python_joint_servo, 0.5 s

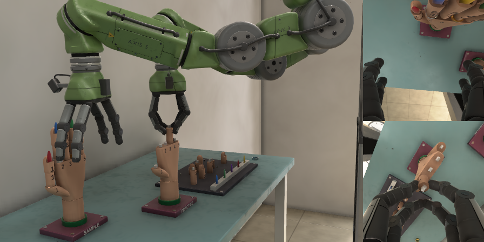R joints -46 -4 59 60 115 154 131, 385 120 1002, 0 0 -100, 87 50 0, 11, tips 18 -13 146, 18 14 146, -18 4 145, -18 -6 145. L joints 27 -24 88 45 126 140 -171, 437 382 1011, 0 0 -100, 0 -100 0, 126, tips 18 74 147, 18 -74 147, -18 -74 147, -18 74 147. Torso joints 806. Base. Camera -38 1029 1185, 39 -91 -16, -92 -39 -3
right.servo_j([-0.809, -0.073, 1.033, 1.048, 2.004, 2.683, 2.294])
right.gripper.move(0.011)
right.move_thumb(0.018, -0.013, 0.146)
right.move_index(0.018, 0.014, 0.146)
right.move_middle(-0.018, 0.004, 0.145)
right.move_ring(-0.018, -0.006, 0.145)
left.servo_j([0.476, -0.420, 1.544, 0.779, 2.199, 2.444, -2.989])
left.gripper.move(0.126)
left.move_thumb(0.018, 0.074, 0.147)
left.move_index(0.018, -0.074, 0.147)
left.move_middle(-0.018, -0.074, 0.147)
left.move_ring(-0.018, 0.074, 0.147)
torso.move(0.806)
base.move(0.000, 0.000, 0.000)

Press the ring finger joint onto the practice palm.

right.servo_j([-0.808, -0.072, 1.028, 1.053, 2.007, 2.681, 2.296])
right.gripper.move(0.014)
right.move_thumb(0.018, -0.014, 0.146)
right.move_index(0.018, 0.015, 0.146)
right.move_middle(-0.018, 0.011, 0.146)
right.move_ring(-0.018, -0.013, 0.146)
left.servo_j([0.476, -0.419, 1.542, 0.779, 2.201, 2.443, -2.987])
